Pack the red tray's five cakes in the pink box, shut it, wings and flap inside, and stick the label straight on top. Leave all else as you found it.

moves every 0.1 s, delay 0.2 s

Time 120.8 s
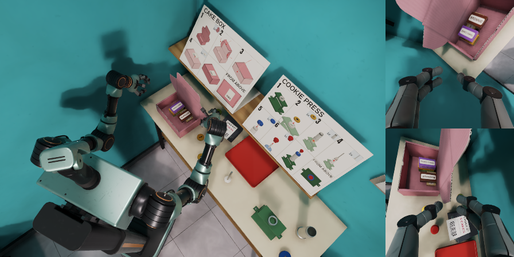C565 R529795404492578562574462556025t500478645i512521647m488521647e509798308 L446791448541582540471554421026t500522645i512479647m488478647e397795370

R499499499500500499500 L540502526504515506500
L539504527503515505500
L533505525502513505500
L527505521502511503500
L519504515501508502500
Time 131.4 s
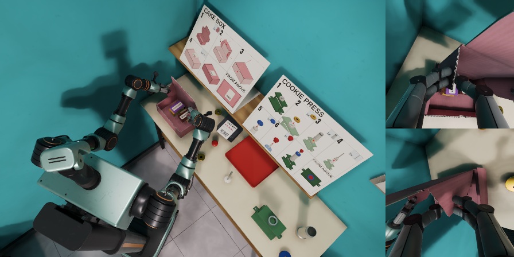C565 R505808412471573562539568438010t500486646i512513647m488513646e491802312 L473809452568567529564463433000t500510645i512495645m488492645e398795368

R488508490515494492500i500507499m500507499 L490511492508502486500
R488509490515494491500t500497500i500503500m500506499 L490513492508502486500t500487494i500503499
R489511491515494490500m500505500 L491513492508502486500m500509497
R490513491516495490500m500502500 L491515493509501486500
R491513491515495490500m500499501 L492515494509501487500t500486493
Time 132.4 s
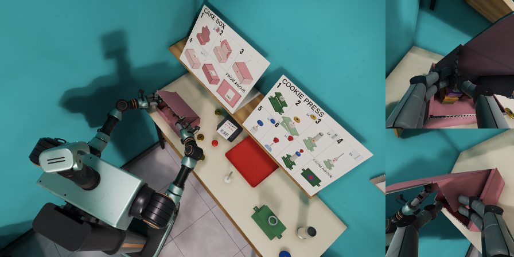C565 R495818404474540588571570489028t500479645i512525647m488524646e475811282 L464821445590521537543461418000t500510646i512495645m488492645e377808351

Ri500497500 L500500499
R499499500
R500497496t500492500i500505500m500507500
R503492488t500483500i500516499m500516500
R509487482500499500500t500481500i500522499m500519500
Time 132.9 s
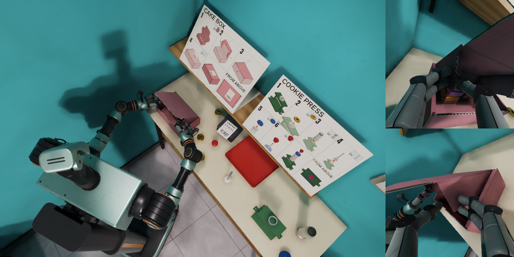C565 R494819403474537589573568492030t500477645i512524647m488523646e474811281 L463822445591518537541462417000t500510646i512495645m488492645e376808351

R521485482499497500500i500515499m500515500 Li500501499
R532487491498496500500i500506500m500507500
R539490510497494500500
R537495528496492500500
R527499543496492499500 L499500500500500499500
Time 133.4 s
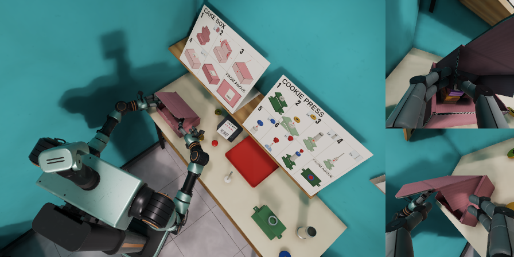C565 R503814397471539588573568494069t500457645i512544646m488543647e489810275 L463822445591518537541462417000t500510646i512495645m488492646e376808351

R511503549496493499500 L499500500
R499506551496494499500
R492509550497494499500
R488512549497494498500
R485514544497495498500 Lt500491496i500501500m500505498
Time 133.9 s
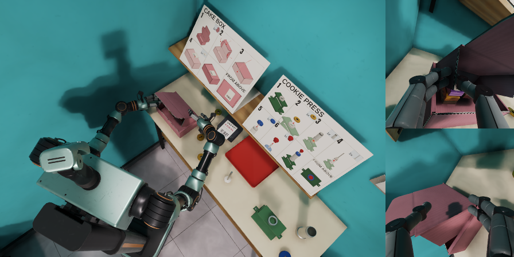C565 R513815419460545580574568499070t500456645i512543646m488543647e501803303 L463823445591518537541462417000t500510646i512495645m488492646e376808351

R485514533497497498500 Lt500499499i500501500m500501500
R486514521498498499500 Lt500501500i500499500m500499500
R488513506 Lt500502500i500497500m500497500
R492511497 L497497498t500503500i500495500m500496500
R496505495 L487496495t500506499i500492500m500494500
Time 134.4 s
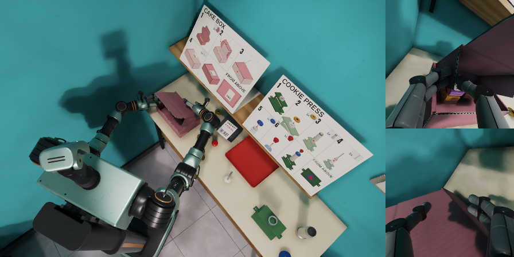C565 R506822440454549573575566503070t500456645i512543646m488543647e499792324 L463823445591518537541462417002t500512646i512495645m488491646e376808351

L477493492499500500500i500493501m500494501
L471489490496500500500t500512500i500484501m500486501
Rt500500501 L474486487492499499500i500487501m500489501
L485483484487499499500
L496480483484499499500
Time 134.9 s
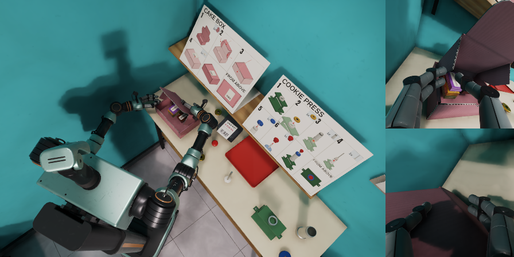C565 R503825439454550573575566503070t500456645i512543646m488543647e497793324 L455820442591519537541460418020t500520646i512483646m488482646e368809348

L502480483483499499500
L504481483483499499500
L504480484482499498500
R499499499 L503480484482499498500
L504480485483499499500
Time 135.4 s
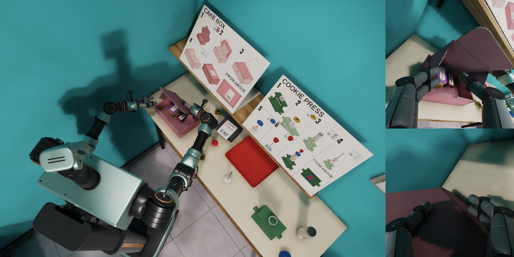C565 R504825439454550573575566503070t500456646i512543646m488543647e497793324 L452811433591527533542438434035t500527646i512474646m488475647e363809344

Rt500500499 L505480486482499499500
L506480487482499499500
L506481488482500499500
L507481489482500498500
L508481490482499498500
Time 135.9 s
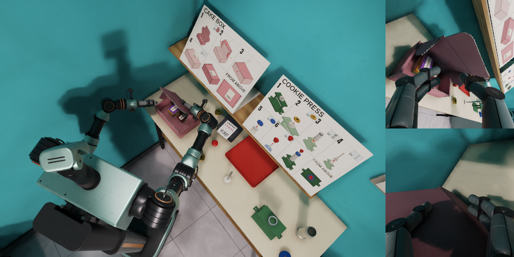C565 R503825439454550574575566503070t500456645i512543646m488543647e497793324 L455801426591533525541418460035t500527646i512474646m488475647e366809346

L508482492483499499500
L508482494483500499500
L509483496483500498500
L510484498482500498500
Rt500500501 L510486500482500499500
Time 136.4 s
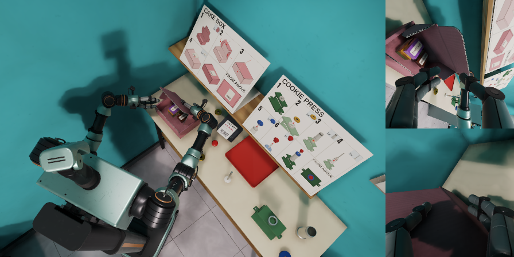C565 R503825439454550574575566503070t500456645i512543646m488543647e497793324 L459792421592537514538408489035t500527646i512474646m488475647e373808351

L510487502484500499500
L510487503485500499500
L508490503488500499500
L506492502491501499500
L503495501494500499500
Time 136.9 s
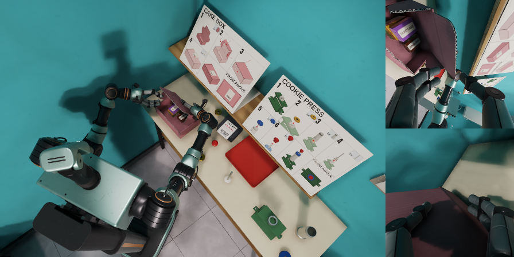C565 R503825439454550574575566503070t500456646i512543646m488543647e497793324 L465784422593537503536408519035t500527646i512474646m488475647e380804360

hold
hold
Rt500500499
hold
hold
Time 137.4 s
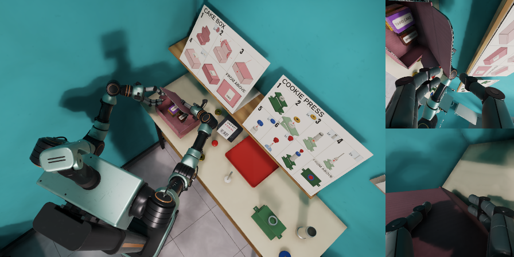C565 R503825439454550574575566503070t500456645i512543646m488543647e497793324 L467782423594535499534410528035t500527646i512474646m488475647e382803362

hold
hold
L500499499
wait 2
Rt500500501 L506496502498500502500
L512494505497500505500
L517500507497500504500
L519509506498500502500t500495500i500504500m500504500
L516515505t500495498i500502499m500503499
L512517505500500501500t500489497i500507499m500508498
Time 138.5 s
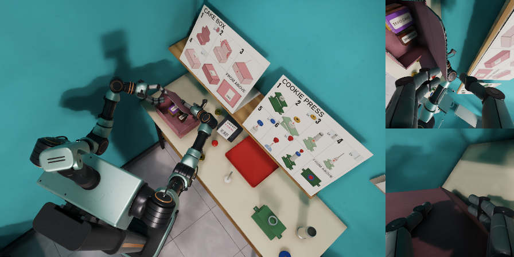C565 R503825439454550574575566503070t500456646i512543646m488543647e497793324 L472782425592539498538413531035t500527646i512474646m488475647e388800365

L508516504t500495500i500504500m500505500
L505512504i500503501
Rt500500499 L503506502i500503501m500502501
Lt500494498i500505499m500505499
Lt500499500i500502500m500501500
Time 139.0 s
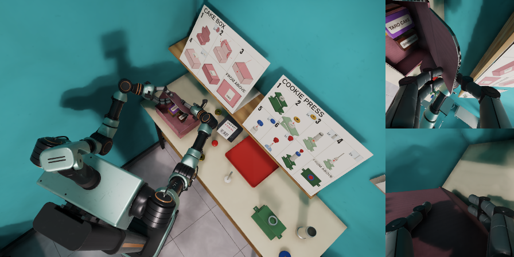C565 R503825439454550574575566503070t500456646i512543646m488543647e497793324 L478791429591541497539414531020t500518645i512480646m488481646e393799365

L499499498t500496499i500503499m500503499
Lt500490496i500508497m500508497
Lt500482492i500515495m500514495
Lt500482491i500515494m500515494
L499499499501500499500t500485493i500516494m500511496
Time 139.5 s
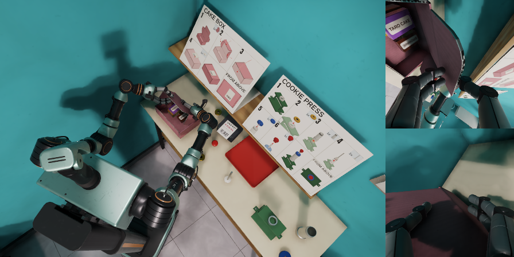C565 R503825439454550574575566503070t500456645i512543646m488543647e497793324 L478791429591541497539414531009t500512644i512485645m488486645e393799364

L499499499504500496500i500517493
Rt500500501 L498500499506500492500
L496502497509500487500t500485492i500518493m500509496
L495504496512500485500
L495504496511500486500
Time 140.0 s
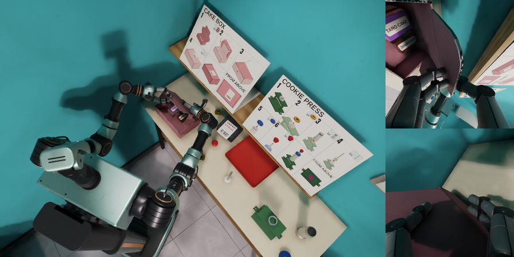C565 R504825440454550574575566503070t500456645i512543646m488543647e497793324 L478791429593536499535411528001t500508643i512486645m488494643e391801363

L496503497509500488500
L496503497508500490500
L496504497508500490500
L496504496507500490500
Rt500500499 L496504496507500490500
